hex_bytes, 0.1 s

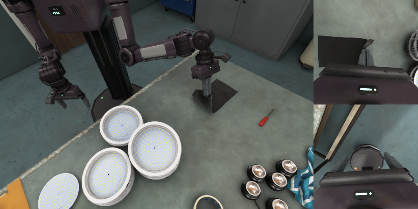R -448 628 503, 0 100 0, -100 0 5, 110. L 157 553 475, 11 90 -43, -78 -19 -60, 2. Camera 1402, -7 79 61, 100 9 0

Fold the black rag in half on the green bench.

80080080080080080000083B79E7797C38107E4F4C
